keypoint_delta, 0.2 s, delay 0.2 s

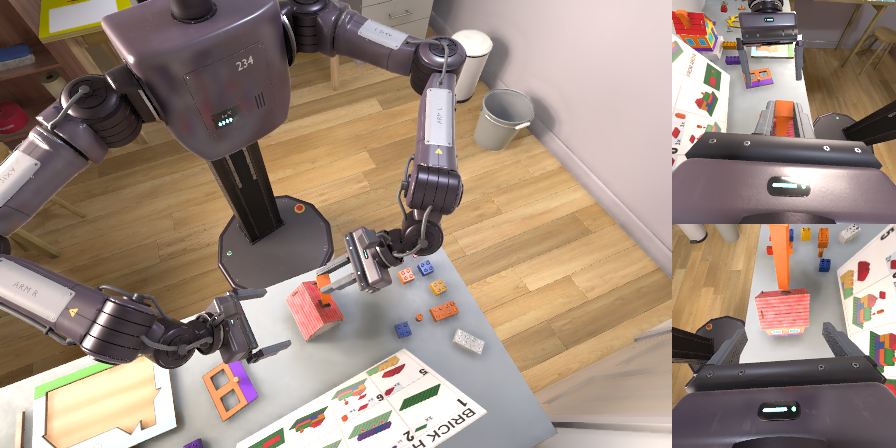R -142 691 173, 61 71 35, 49 0 -87, 110. L -28 622 229, -81 54 -22, -26 0 96, 25. Base. Camera 851, -1 87 50, 100 1 0

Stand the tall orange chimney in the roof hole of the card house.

R500500500500500500500500500 L502510495502500497498500508 B500500500
